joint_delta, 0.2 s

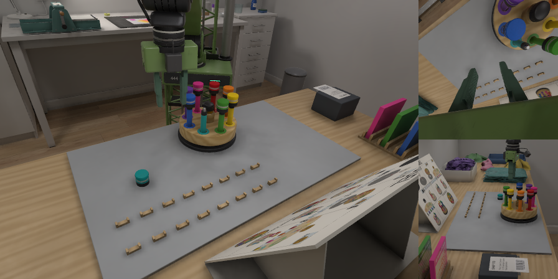R joints -1 32 98 0 50 -19, 847 14 167, 0 1 -100, -34 94 1, 45. Torso joints 575. Base. Camera 1386 93 442, -82 3 -57, -1 100 6

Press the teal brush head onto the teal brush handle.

R514537466500492406501 B500500500
